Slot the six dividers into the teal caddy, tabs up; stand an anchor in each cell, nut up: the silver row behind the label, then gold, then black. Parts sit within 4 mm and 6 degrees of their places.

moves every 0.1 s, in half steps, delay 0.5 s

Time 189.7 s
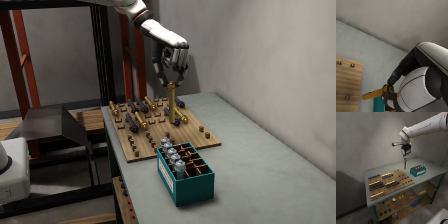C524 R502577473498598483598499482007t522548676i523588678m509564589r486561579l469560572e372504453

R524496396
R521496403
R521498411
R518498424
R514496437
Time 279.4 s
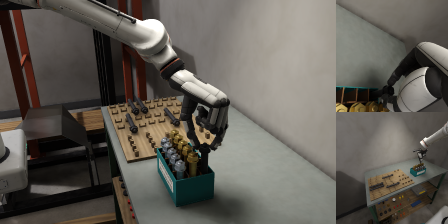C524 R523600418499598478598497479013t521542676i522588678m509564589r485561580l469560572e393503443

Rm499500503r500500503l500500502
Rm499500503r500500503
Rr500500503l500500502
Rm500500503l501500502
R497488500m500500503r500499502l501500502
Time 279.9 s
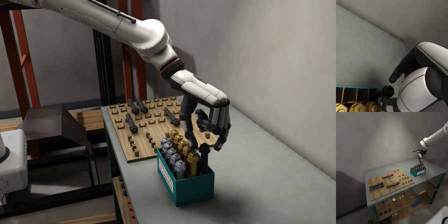C524 R523600418499598478598497479022t521536677i521597678m509562599r486558588l469556579e393503443

R497474500m500500503r500499502l501500502
R497458505
R496448514l501499501
R492452532499498498500
R489470553499494498500
R483490578496490498500
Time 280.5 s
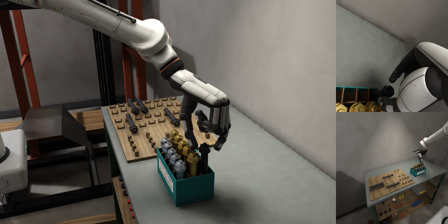C524 R523598418499598478598497479022t521536677i521597678m509561604r486558593l469556583e392502443

R480498599493488498500
R475500615493484498500
R475498618495484497500
R475502618496484498500
R476510617496484498500
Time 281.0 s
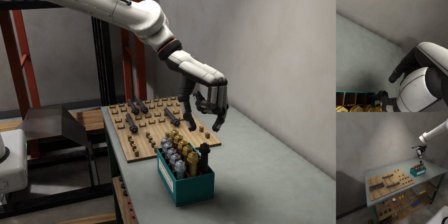C524 R521588427501597477598495482022t521536677i521597678m509561605r486557594l470555584e387500446

R477522614496484498500
R477534609496484498500
R476546607496484498500
R478552606495482497500
R478554603495482497500
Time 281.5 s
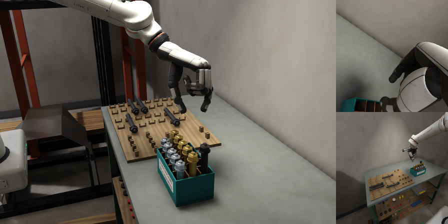C524 R516589459507596471600491497022t521536677i521597678m509561605r486557594l470555584e381498453

R476558604496484498500
R478556603496484498500
R479554602496484495500
R481550588497486497500
R483550571499488498500
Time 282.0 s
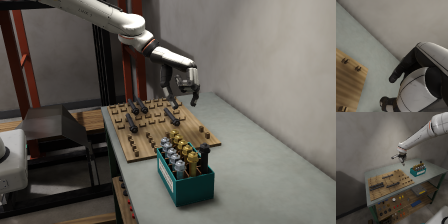C524 R511600489515593467598489513022t521536677i521597678m509561605r486557594l470555584e384500462

R490544544499492498500
R495534519
R498520504502498499500
R499508498
hold
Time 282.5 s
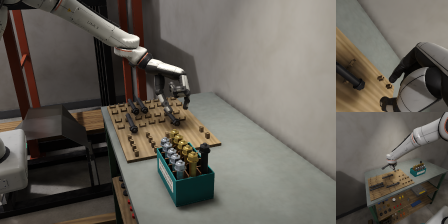C524 R506615516522591465595488527022t521536677i521597678m509561605r486557594l470555584e390506474

hold
hold
hold
R501498494
hold
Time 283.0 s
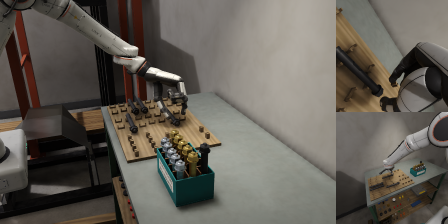C524 R505622521524590465594487530022t521536677i521597678m509561605r486557594l470555584e392508477

R499498496
hold
hold
R499510498
R502522499
R502528499
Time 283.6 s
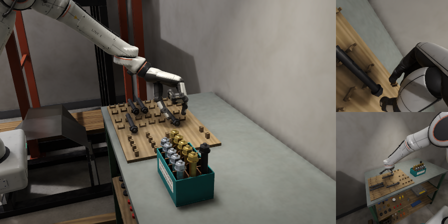C524 R505622520524591465594487530022t521536677i521597678m509561605r486557594l470555584e392508476

R502526499501498502500
R499524498
R497520497500500500500
R497510497
hold
hold
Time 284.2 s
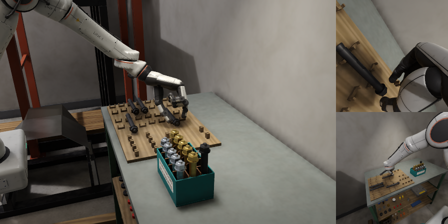C524 R506627520524591465594487530022t521536677i521597678m509561605r486557594l470555584e395510478

Rt500503500i500498500
Rt500505500i500496500
Rt500505500i500496500
Rt500505500i500495500
Rt500504500i500495500
Rt500504500i500495500
